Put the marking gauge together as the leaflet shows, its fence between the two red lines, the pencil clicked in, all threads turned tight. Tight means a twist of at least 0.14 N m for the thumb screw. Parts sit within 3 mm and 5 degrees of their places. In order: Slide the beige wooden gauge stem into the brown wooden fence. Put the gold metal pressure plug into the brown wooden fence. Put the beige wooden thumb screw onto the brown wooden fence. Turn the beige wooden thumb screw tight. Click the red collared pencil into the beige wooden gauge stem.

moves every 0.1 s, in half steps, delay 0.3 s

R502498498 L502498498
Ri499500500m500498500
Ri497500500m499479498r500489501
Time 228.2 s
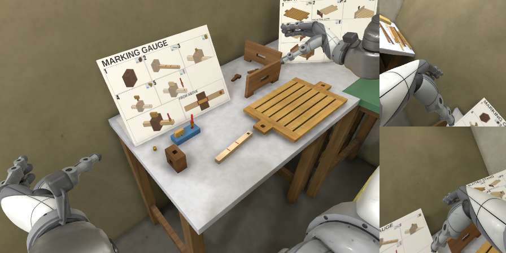C542 R570579422415535538525463589104t509490633i525612635m507613635r489613631e685545397 L441574314495527596600495507104t509510633i525388635m506387635r489387631e466628213

Ri494500500m498453484r499455493
Ri493500499m500443458r499437468
Rm501461455r500449443
Rm502484469r500478451
Rr501496479
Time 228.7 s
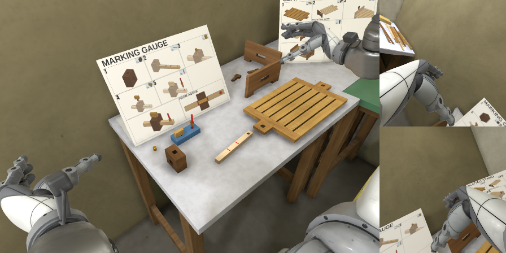C542 R570579422415535538525463590087t509490633i520612635m505574625r488579628e685545397 L441574314495527596600495507104t509510633i525388635m506387635r489387631e466628213

Rm500499493r501500494
Rm500500495r501500497
hold
hold
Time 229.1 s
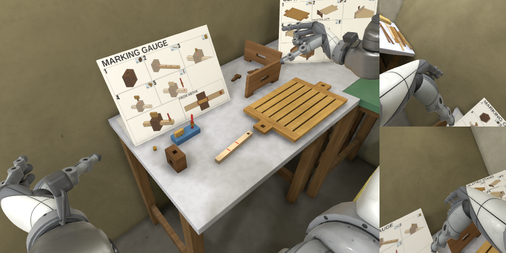C542 R570579422415535538525463590073t509490633i517612634m507547585r488543575e685545397 L441574314495527596600495507104t509510633i525388635m506387635r489387631e466628213

hold
hold
R506500501
R511500504500502498500
R515498507501504496500
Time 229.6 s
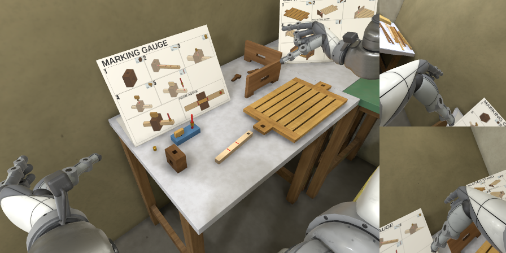C542 R570579422415535538525463590073t509490633i517612634m507547580r489543571e685545397 L441574314495527596600495507104t509510633i525388635m506387635r489387631e466628213

R521498510503504494500e510490488
R524498513503506493500e515488484
R530498514501506492500e518490479
R536500517501508492500e524494478
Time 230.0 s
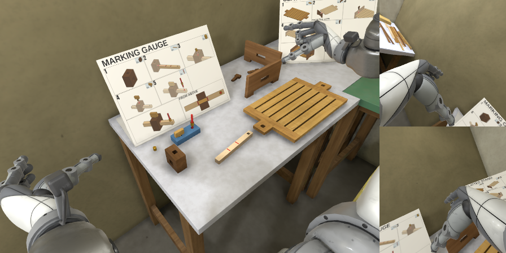C542 R573579424416537540526462589073t509490633i517612634m507547580r489543571e688545396 L441574314495527596600495507104t509510633i525388635m506387635r489387631e466628213

R539500519502508490500e526496478
R543500520500510490500e529498477
R547500521498510489500e531500473
R549504519498510491500e536504472
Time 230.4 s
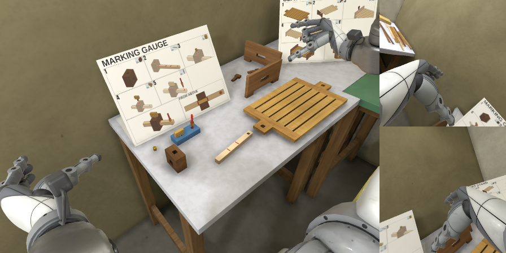C542 R580580428421542545528459587073t509490633i517612634m507547580r489543571e693543391 L441574314495527596600495507104t509510633i525388635m506387635r489387631e466628213

R551506520496510491500e536510472
R552508518495510493500e537516474
R550512517493508495500e539522477
R544518514491506496500e536528480
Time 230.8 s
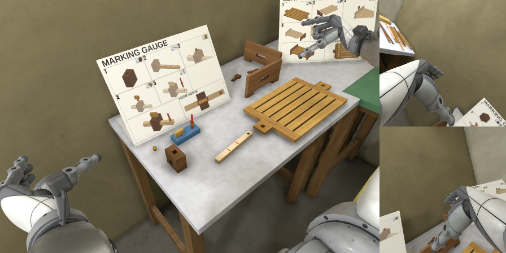C542 R590581433428548550531458585073t509490633i517612634m507547580r489543571e701545385 L441574314495527596600495507104t509510633i525388635m506387635r489387631e466628213

R539520511489504496500e535536484
R531524508486502497500e532542490
R522528504486498499500e529548497
R511532498486494501500e524552502
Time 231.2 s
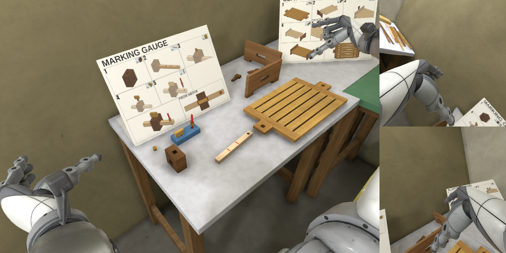C542 R600585436432554550534463587073t509490633i517612634m507547580r489543571e709551380 L441574314495527596600495507104t509510633i525388635m506387635r489387631e466628213

R495532493483490503500e516556511
R484536489481486503500e509560518
R471534482483482503500e499560526
R458532476483478503500e494558533
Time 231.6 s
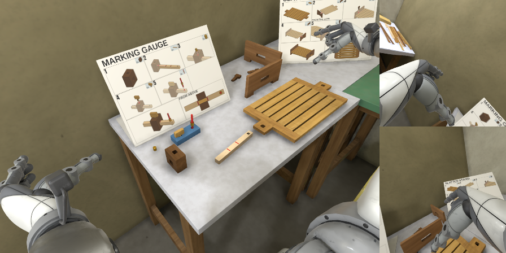C542 R602592436430559540530473591073t509490633i517612634m507547580r489543571e714562381 L441574314495527596600495507104t509510633i525388635m506387635r489387631e466628213

R447528470485474503500e484556540
R440526464487470504500e478552541
R433522457487468504500e469544545
R428518450487466502500e460534550
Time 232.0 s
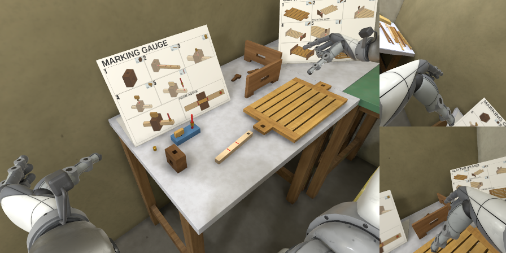C542 R592599430424561522516485598073t509490633i517612634m507547580r489543571e713575388 L441574314495527596600495507104t509510633i525388635m506387635r489387631e466628213

R427512444490466500500e458528551
R428510440492464499500e452518550
R430508436494464499500e446514549
R435504435496464497500e445506547
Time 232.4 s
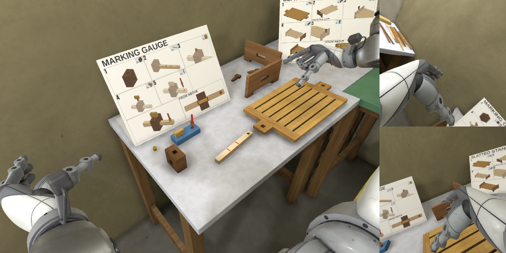C542 R577604419421561497492494600073t509490633i517612634m507547580r489543571e705583399 L441574314495527596600495507104t509510633i525388635m506387635r489387631e466628213

R441504436496466497500e443494542
R447504435499468496500e448488539
R455502437501470494500e449486535
R462502442501472494500e452484530
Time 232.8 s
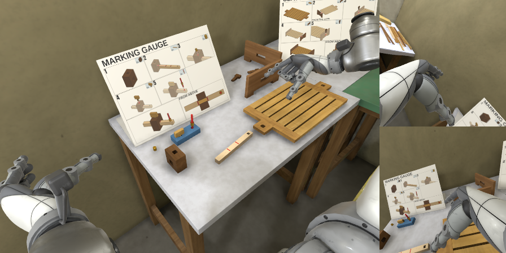C542 R562606404426563475467498594073t509490633i517612634m507547580r489543571e693584409 L441574314495527596600495507104t509510633i525388635m506387635r489387631e466628213

R467502445501474494500e452482526
R473502450501476494500e457480523
R477504457503480494500e461486521
R483502462503482496500e465482514
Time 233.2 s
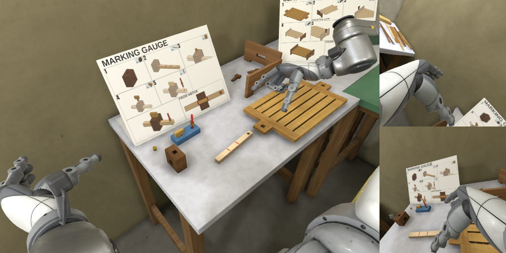C542 R553607391436566461448499585073t509490633i517612634m507547580r489543571e681581416 L441574314495527596600495507104t509510633i525388635m506387635r489387631e465628213

R488502467503484496500e473484511
R492502476501488496500e480490509
R495500483501492496500e484490507
R498502487e487492504
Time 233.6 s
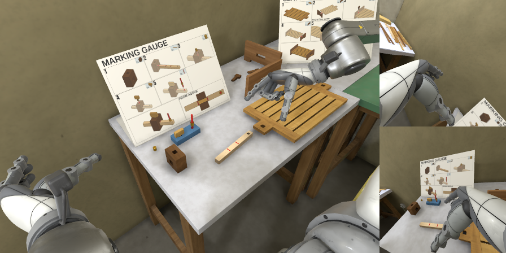C542 R549608382444569454436499577073t509490633i517612634m507547580r489543571e673577420 L441575314495527596600495507104t509510633i525388635m506387635r489387631e466628213

R499500492502498500500
hold
hold
hold
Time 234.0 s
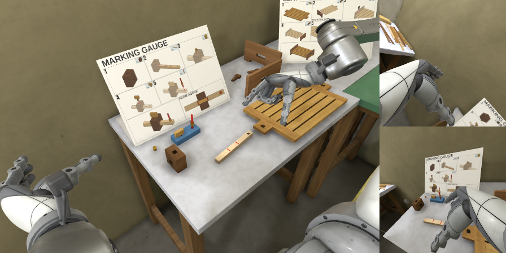C542 R548609379447571453433500574073t509490633i517612634m507547580r489543571e671575421 L441575314495527596600495507104t509510633i525388635m506387635r489387631e466628213

hold
hold
R504496499
hold
R504498499
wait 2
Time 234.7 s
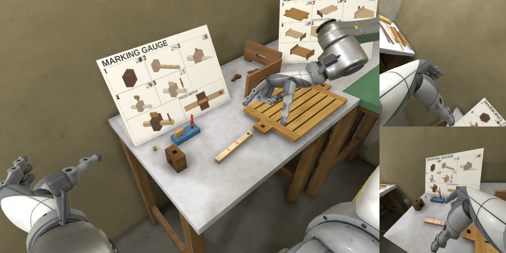C542 R548608379447571453433500574073t509490633i517612634m507547580r489543571e671575420 L441574314495527596600495507104t509510633i525388635m506387635r489387631e466628213

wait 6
R499512506t501503501i500493502 L509508508498508502500t500499500i500501500m500501500r500501500
R495528513t501507501i500490502 L515520519495516503500t501495501i500505501m500505500r500505500
R489548524t502510501i500488501 L522532533495522505500t501492500i500508500m500508500r500508500
R486566532t502510500i500489500 L531542542493530505500t501491500i500509500m500510500r500510500
R485574536498500500500t502509500i500490500 L536552549491534506500t502491500i500509500m500510500r500510500
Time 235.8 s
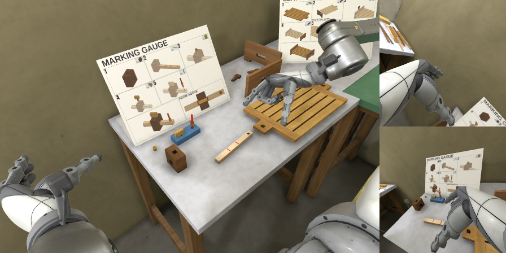C542 R548610380447571453433500574070t509492634i517608635m507547580r489543571e671577421 L442576315499528596600496503104t509509633i525389635m506388635r489388631e466629214

R486570534t501509500i499490500 L537556554491534506500t500495500i500503500m500502500
R489552526t502510500i500490500 L538558556493534507500t501478500i499512501m500506500r500505500
R495534515t502510500i500489500 L540558556493534507500t500498500i500502500m500503500r500502500
R499516508t502509500i500489500 L542560557491534506500t500496500i500502500r500502500
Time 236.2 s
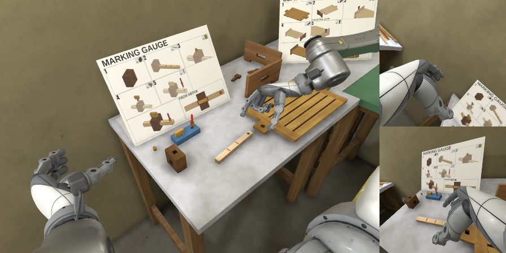C542 R544624387448570452433501574049t511505634i517593636m507547580r489543571e670587422 L449586325518534592598499481081t511498634i525401636m506400635r489400631e468635216

Rt502509500i500493500 L542562559491534504500t499508499i501498499m500501500
Rt501508500i500495500 L542560561493534505500t499504500
Rt501508500i500496500 L542560561493534507500
Rt500502500i501493499 L540558558491534506500t500501500e487518550
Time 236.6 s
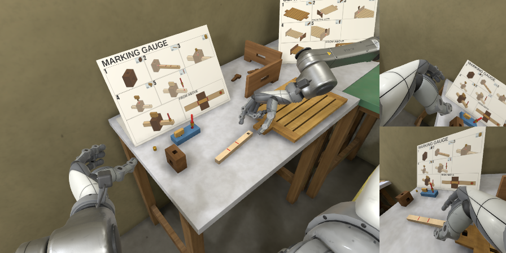C542 R543631390448570452433501574030t513517634i516579636m507547580r489543571e669590422 L458600337538541583590502457069t512490634i525405636m506403635r489404631e467639221

Rt501517496i502479494m500500497r500501498 L540556556491534506500
Rt500501500i499500500m500501500r500501500 L537552554491534506500
Rt500504499i500501500 L534548549491532506500
Rt499494501i499511502m500500502r500500501 L526536535493524505500
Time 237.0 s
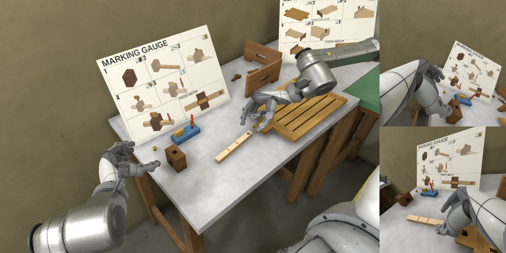C542 R543631390448571452433500574019t514525634i517572635m507547580r489543571e669590422 L467613350556548568577502436073t511494634i525405635m506404635r489404631e465643231

Ri499505501 L518522524495516503500
L510510512498508502500
Rt500499501 L504502503500504502500
hold
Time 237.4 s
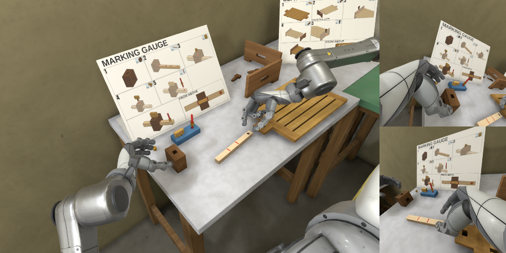C542 R543631391448570452433501574015t515528633i517572635m507547580r489544571e669590422 L474623358566554552562500421073t511494634i525405635m506404635r489404631e462644240

hold
hold
hold
L502496498
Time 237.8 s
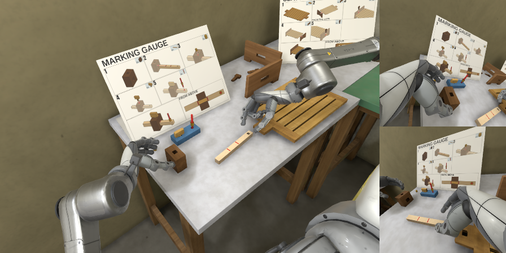C542 R543631390448570452433501574018t515527634i516574635m507547581r489544571e669590422 L475624359567555550559500419073t511494634i525405635m506404635r489404631e461644241

L504496499
hold
L502498498
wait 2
R495510495 L507506503
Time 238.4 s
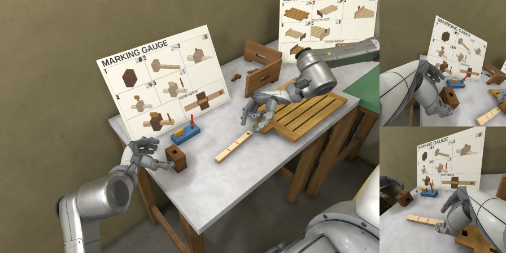C542 R543631390448570452433501574018t515527634i516574635m507547581r489544571e669590422 L475624359567555550559500419073t511494634i525405635m506404635r489404631e461644241

R487522492502498500500 L513516508
R482534487 L519526516
R483540485t500503500i500498500 L523534519
R486536485t501506500i500495500 L527534519
R490526490t501506500i500495500 L525528517t500498500i500503500m500502500r500502500
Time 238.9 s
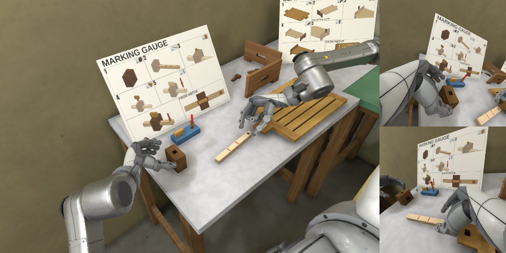C542 R540635389448571452432500574018t515527634i516574635m507547581r489544571e666594423 L477627361567555550559500419073t511494634i525405635m506404635r489404631e462646242

R497514493t501505500i500494500 L520522512t501495500i500506500m500505500r500505500
R500504498t501505500i501494500 L517516509500498498500t501495500i500506500m500505500r500505500
Rt501505500i501494500 L509508504t501495500i500506500m500505500r500505500
Rt500502500i500494500 L504502501500500500500t501495500i500505500m500505500r500505500
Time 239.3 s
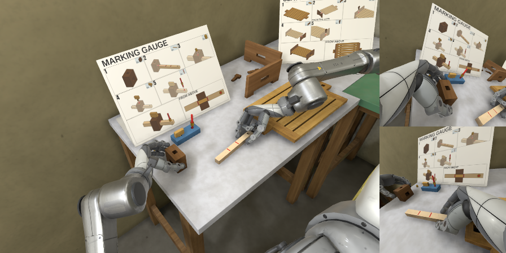C542 R538642387448571452432500574009t516533634i516569636m507547580r489544571e662601423 L482634365567555550559500419068t512492634i525408635m506406635r489406631e465650244

Rt502517494i503482494m500500498r500500499 Lt501496500i500501500m500505500r500505500
Rt504534484i506467483m500500496r500500497 Lt500501500m500505500r500505500
Rt504532486i506470485r500500497 Lt500499500i500501500m500501500r500505500
Rt502523491i503478490m500500497r500500497 Lt501480498i499511499m500504499r500502500
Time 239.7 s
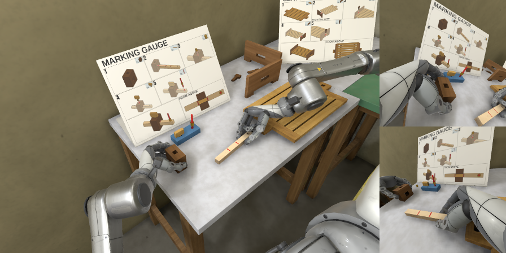C542 R538642387448571452432500574004t516535634i518564636m507547579r489544571e662601423 L483635366568554550559500420058t512487634i525413635m506413635r489413631e466651244

Rt502522492i503479491m500500497r500500497 Lt504460491i498522497m500509498r500504499
Rt502522492m500500497r500500497 Lt506448482i498528493m500514496r500507499
Rt502522492m500500497r500500497 Lt505450483
Rt502522492m500500497r500501497 Lt506449482i498531492m500517496
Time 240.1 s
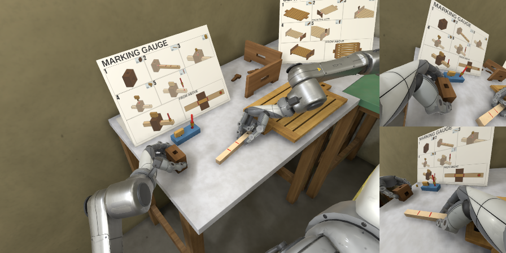C542 R538642387448571452432500574003t516536634i517564636m507547575r489544567e662601423 L483635366568554550559500420055t513485634i525415635m506414635r489414631e466651244

Rt502521492m500500497r500501497 Lt505450482
Rt502521492i504478491m500500497r500501497 Lt506450482
R502496498t502521492m500500497 Lt506449481
R500484498t502522492m500501497r500501498e495484503 L502502498t506449481
R496474501500502500500t502522492 L502504498t506449481
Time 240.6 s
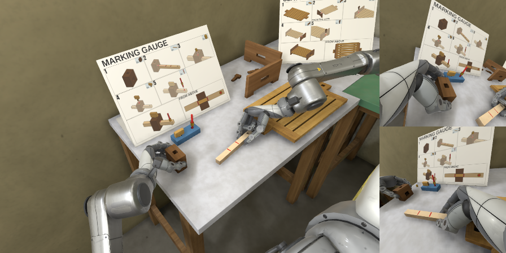C542 R538642387448571452432500574003t516536634i517564636m507547571r489545563e662601423 L483635366568554550559500420053t513484634i526415635m507414635r489414631e466651244

R482478507500506500500t502522492r500501499 Lt505450481
R467486514500510500500t502521492 Lt505450481
R445490520500512500500t502521492 Lt505450482
R434490524500514500500t502524491i505476489 L502504498t505450482
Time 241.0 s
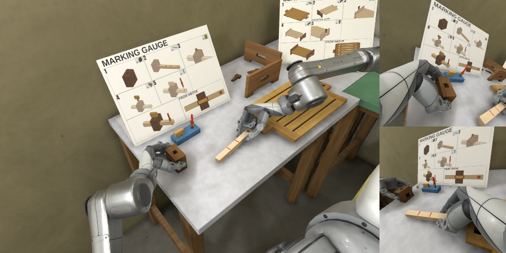C542 R537638387447571453433500575004t516536634i517564636m507548568r489546560e660598424 L483636366568554550560500420053t513484634i526415635m507414635r489414631e466651244

R441494520502514500500t502524491 Lt506450482
R456498508502512500500t503529488i506472486 Lt506450482
R465504493t504533485i507468483 Lt506450482
R469506482t503532485i506468484 Lt506450482
